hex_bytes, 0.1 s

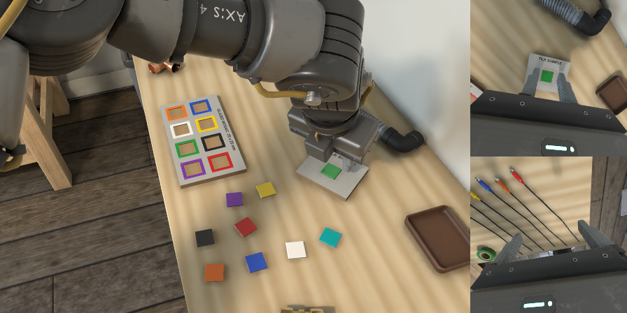R 172 412 -144, 0 100 0, 28 0 -96, 110. L 131 485 428, 21 94 27, 79 0 -62, 36. Camera 526, -4 74 67, 100 5 0

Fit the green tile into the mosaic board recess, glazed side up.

8008008008008008000008057FE80D800800800AD3
